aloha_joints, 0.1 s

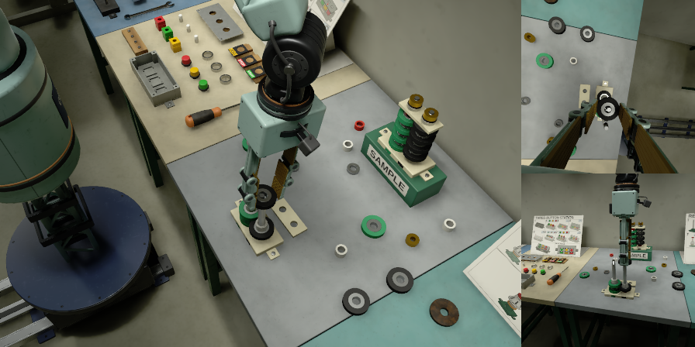R joints 51 41 113 -11 32 -132, 430 -551 182, -14 1 -99, -99 0 14, 53. Torso joints 227. Camera 159 -1014 970, 29 52 -81, 87 -49 0
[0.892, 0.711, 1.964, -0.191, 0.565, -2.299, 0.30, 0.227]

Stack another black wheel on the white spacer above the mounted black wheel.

[0.892, 0.718, 1.970, -0.197, 0.546, -2.292, 0.26, 0.227]
